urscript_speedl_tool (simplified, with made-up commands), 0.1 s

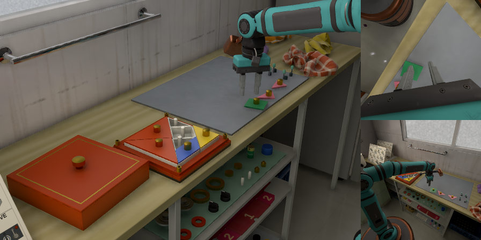R 231 617 1409, 0 100 -1, -98 0 -22, 38. Base. Camera 1507, 0 46 89, 100 -1 0

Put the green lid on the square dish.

speedl(in_tool([-0.077, -0.083, 0.056, 0.00, 0.00, 0.00]), a=5)
rq_move(167)
set_base([0.000, 0.000, 0.00])
